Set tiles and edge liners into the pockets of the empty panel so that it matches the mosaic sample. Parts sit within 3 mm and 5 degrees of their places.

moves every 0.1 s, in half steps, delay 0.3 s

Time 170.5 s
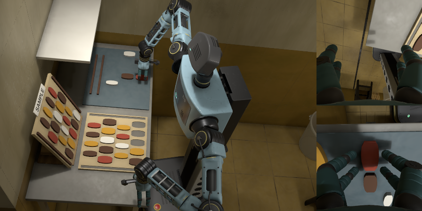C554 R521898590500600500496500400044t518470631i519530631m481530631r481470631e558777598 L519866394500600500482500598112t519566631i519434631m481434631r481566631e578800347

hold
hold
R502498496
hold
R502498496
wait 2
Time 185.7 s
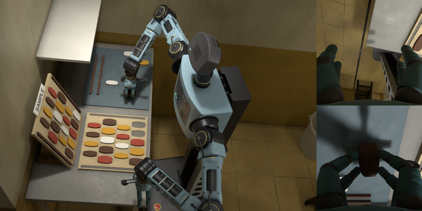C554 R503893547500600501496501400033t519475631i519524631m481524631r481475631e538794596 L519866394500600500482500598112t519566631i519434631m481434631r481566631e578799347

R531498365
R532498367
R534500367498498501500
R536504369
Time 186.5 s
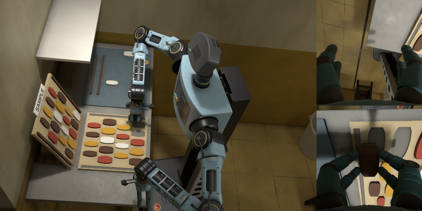C554 R513894504500600500497500400033t519475631i519524631m481524631r481475631e514817574 L519866394500600500482500598112t519566631i519434631m481434631r481566631e578800347

R511520475
R505514492
hold
hold
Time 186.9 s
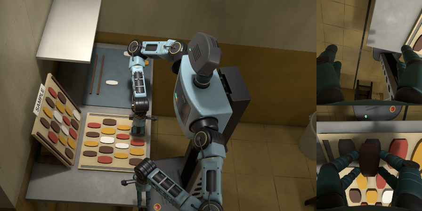C554 R516897490500600500497500400033t519475631i519524631m481524631r481475631e511824564 L519866394500600500482500598112t519566631i519434631m481434631r481566631e578799347

hold
hold
hold
hold
R502500503
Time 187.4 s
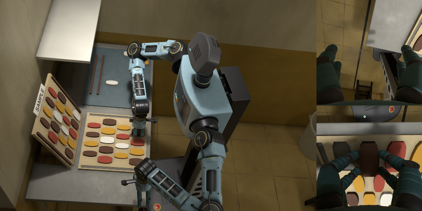C554 R517899490500600500497500400033t519475631i519524631m481524631r481475631e511824564 L519866394500600500482500598112t519566631i519434631m481434631r481566631e578799347

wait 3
R501508502500502500500
R499516503
R501520502
R501518502500502500500t500504499i500493498m500493498r500507498
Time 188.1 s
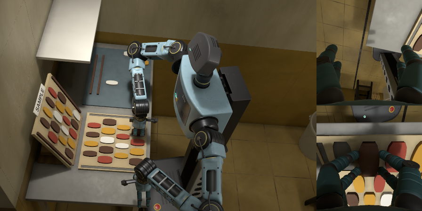C554 R517899490500600500497500400033t519475631i519524631m481524631r481475631e511824564 L519866394500600500482500598112t519566631i519434631m481434631r481566631e578799347

R500512500t500501500i500498500m500497500r500502500
Rt500499500i500501500m500501500r500499500
R501502502t500498500i500502500m500502500r500498500
hold
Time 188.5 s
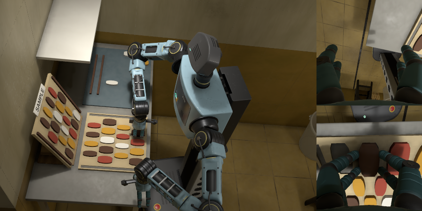C554 R517902490500600500495500400034t519475631i519525631m481525631r481475631e511825563 L519866394500600500482500598112t519566631i519434631m481434631r481566631e578799347

hold
R501498502
R501488502
R502476503t500498500i500502500m500502500r500498500
R499464510
R496456521i500503500m500503500r500497500
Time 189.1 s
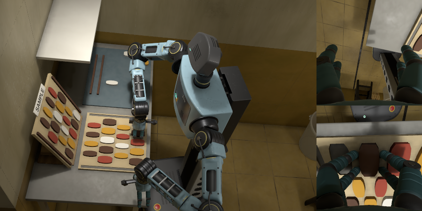C554 R516902490500600500495500400037t519473631i519527631m481527631r481473631e511825563 L519866394500600500482500598112t519566631i519434631m481434631r481566631e578799347

R489460548t500499500
R482468579
R475482610
R472490631
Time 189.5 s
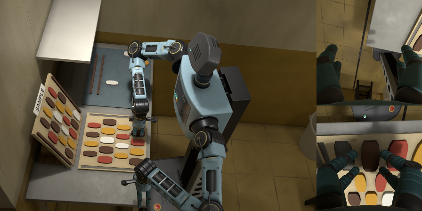C554 R516897492500600500495500400041t519471631i519529631m481529631r481471631e512822567 L519867394500600500482500598112t519566631i519434631m481434631r481566631e578799347

R472496643
R472498648
R473500649
R473500649
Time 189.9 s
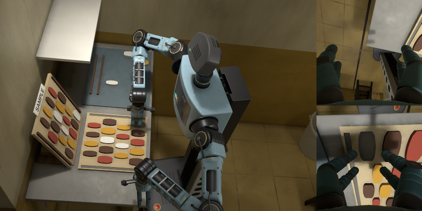C554 R512894509500600499495499400042t519471631i519529631m481530631r481470631e521811583 L519866394500600500482500598112t519566631i519434631m481434631r481566631e578799347

R476498650
R479498648
R482498649
R484498648
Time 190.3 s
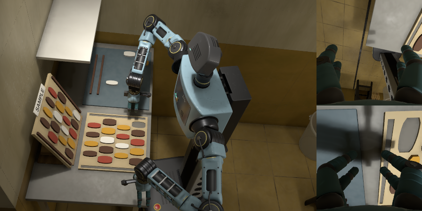C554 R507894533500600499495499400043t519471631i519529631m481530631r481470631e535798594 L519866394500600500482500598112t519566631i519434631m481434631r481566631e578799347

R485498649503498501500
R486498648e550464510
R487498650e543472505
R489498649e537480503
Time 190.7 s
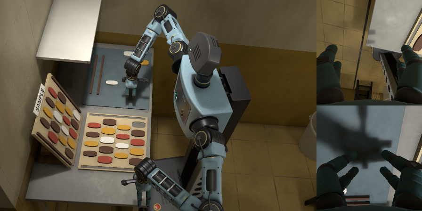C554 R503894557500600499495499400043t519471631i519529631m481530631r481470631e546788598 L519866394500600500482500598112t519566631i519434631m481434631r481566631e578799347

R494498649
R495498647
R497498646
R499498645
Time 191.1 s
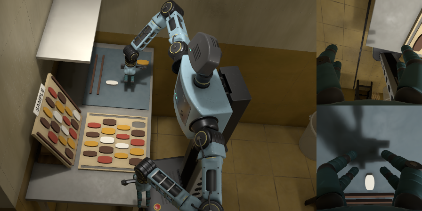C554 R501894581500600500496500400043t519471631i519530631m481530631r481470631e552784599 L519866394500600500482500598112t519566631i519434631m481434631r481566631e578800346

R500498647
R502498646
R504502642
R505508637
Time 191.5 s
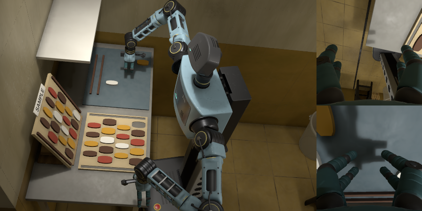C554 R500894605501600500496500400043t519471631i519529631m481530631r481470631e552784599 L519866394500600500482500598112t519566631i519434631m481434631r481566631e578800346

R506514615
R507518589
R505518555
R503516528
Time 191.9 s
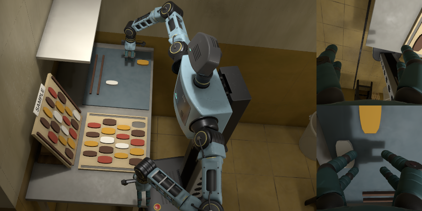C554 R500895628500600499496499400043t519471631i519529631m481530631r481470631e547789598 L519866394500600500482500598112t519566631i519434631m481434631r481566631e578800346

R503512510
R503506501
hold
hold
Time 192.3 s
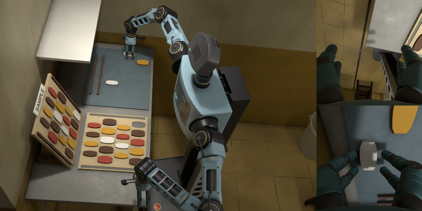C554 R500897637500600500496500400043t519471631i519530631m481530631r481470631e543793597 L519866395500600500482500598112t519566631i519434631m481434631r481566631e578800346

hold
hold
hold
R502498496
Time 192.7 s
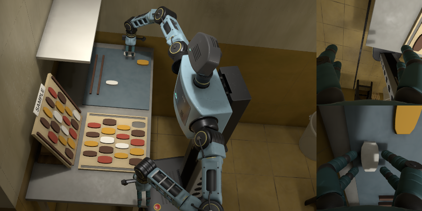C554 R500898637500600500496500400043t519471631i519530631m481530631r481470631e542793597 L519866394500600500482500598112t519566631i519434631m481434631r481566631e578800346

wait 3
R499510498
R499522498500498500500
R499528498
R501524497
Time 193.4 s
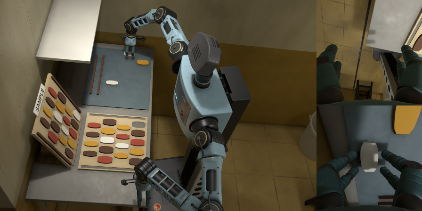C554 R500898637500600500496500400043t519471631i519530631m481530631r481470631e542793597 L519866394500600500482500598112t519566631i519434631m481434631r481566631e578800346

hold
hold
R502500499
Rt500504500i500496500m500495500r500505500
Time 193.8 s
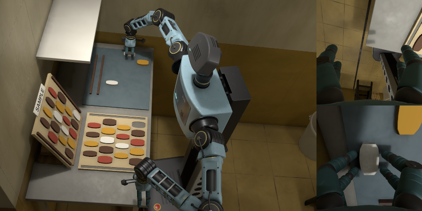C554 R500902637500600500497500400043t519471631i519530631m481530631r481470631e540796596 L519866394500600500482500598112t519566631i519434631m481434631r481566631e578800346

hold
Rt500504500i500496500m500495500r500505500
Rt500504500i500496500m500495500r500505500
Rt500499500i500496500m500499500r500500501
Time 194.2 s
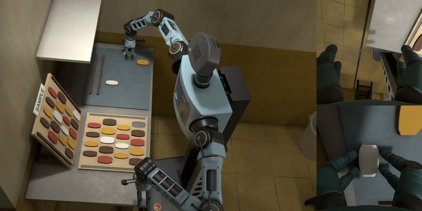C554 R500903637500600500497500400038t519473631i519527631m481527631r481473631e539796596 L519866394500600500482500598112t519566631i519434631m481434631r481566631e578800346

Rt500501500i500499500m500498499r500502499
Rt500504499i500494499m500492498r500508498
Rt500507498i500491498m500489497r500512497
R502496499r500511497
R502486499t500506499
R502474499
R500460493
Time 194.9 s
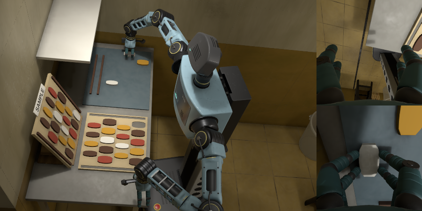C554 R500903637500600500497500400033t519475630i519525631m481524631r481475631e539796596 L519866394500600500482500598112t519566631i519434631m481434631r481566631e578800346

R499452479
R495456456
R488464430
R483478403498500501500
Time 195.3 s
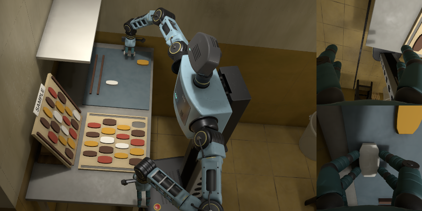C554 R500899636500600500497500400033t519476631i519525631m481524631r481475631e543792597 L519866395500600500482500598112t519566631i519434631m481434631r481566631e578800346

R481486383
R484494372
R485496367
R490498366e511494503
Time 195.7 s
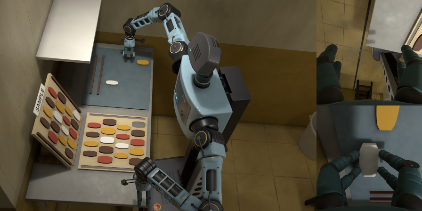C554 R498894625500600501497501400033t519476631i519525631m481524631r481475631e548787598 L519866394500600500482500598112t519566631i519434631m481434631r481566631e578800347

R494498366e505500501
R498498366e500504500
R503498365
R506498366
